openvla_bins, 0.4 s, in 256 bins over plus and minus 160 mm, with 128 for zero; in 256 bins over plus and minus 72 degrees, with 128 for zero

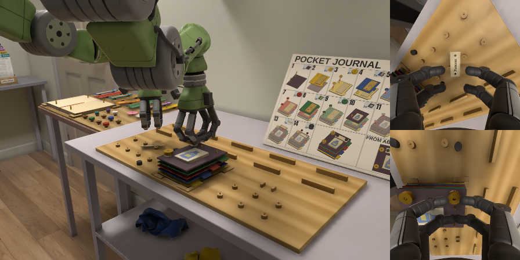R 11 32 856, 8 96 27, 71 -25 66, 17, tips 19 -17 131, 18 16 131, -18 6 128, -18 -6 128. L -126 -2 981, 6 99 13, -3 -13 99, 33, tips 19 25 131, 18 -25 131, -18 -24 131, -18 24 130. Base. Camera 1183, -2 -94 -33

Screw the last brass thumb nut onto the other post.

131 126 134 128 82 113 47 128 120 131 128 138 132 128 133 130 128 123 130 128 128 128 128 128 128 68 128 128 128 128 128 128 128 128 128 128 128 128 128 128 128
